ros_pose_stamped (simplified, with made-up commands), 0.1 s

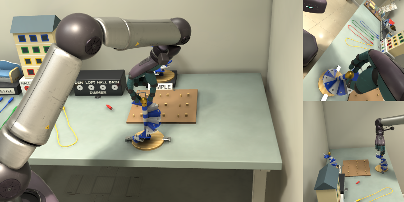R 531 115 962, 1 1 -100, -68 74 0, 23, tips 15 28 124, 24 67 125, 6 65 125, -10 40 66, -21 39 59. Base. Camera -50 -759 1549, 50 71 -50, 79 -61 -8
pose: {position: {x: 0.5311, y: 0.1153, z: 0.9623}, orientation: {x: -0.362, y: 0.932, z: 0.002, w: 0.004}}
gripper: {position: 0.0231}
thumb: {thumb_x: 0.0147, thumb_y: 0.0279, thumb_z: 0.1242}
index: {index_x: 0.0240, index_y: 0.0666, index_z: 0.1251}
middle: {middle_x: 0.0063, middle_y: 0.0655, middle_z: 0.1253}
ring: {ring_x: -0.0100, ring_y: 0.0400, ring_z: 0.0658}
little: {little_x: -0.0212, little_y: 0.0389, little_z: 0.0595}
base: {forward: 0.0000, left: 0.0000, turn_left: 0.000}

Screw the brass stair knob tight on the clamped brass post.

pose: {position: {x: 0.5309, y: 0.1162, z: 0.9589}, orientation: {x: -0.478, y: 0.878, z: 0.001, w: 0.001}}
gripper: {position: 0.0148}
thumb: {thumb_x: 0.0146, thumb_y: 0.0319, thumb_z: 0.1242}
index: {index_x: 0.0240, index_y: 0.0632, index_z: 0.1251}
middle: {middle_x: 0.0063, middle_y: 0.0603, middle_z: 0.1253}
ring: {ring_x: -0.0100, ring_y: 0.0401, ring_z: 0.0656}
little: {little_x: -0.0215, little_y: 0.0396, little_z: 0.0587}
base: {forward: -0.0001, left: 0.0001, turn_left: 0.000}
